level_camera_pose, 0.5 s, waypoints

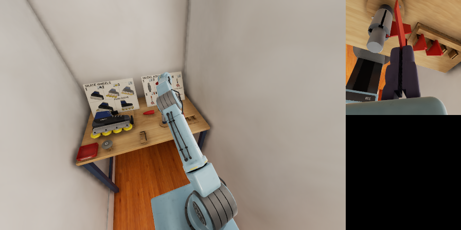R -52 545 752, 1 100 0, 57 -1 82, 2. Camera 742, 0 67 74, 100 0 0
R487636438501600500557499582002

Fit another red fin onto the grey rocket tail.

R479639435501600501595499532000
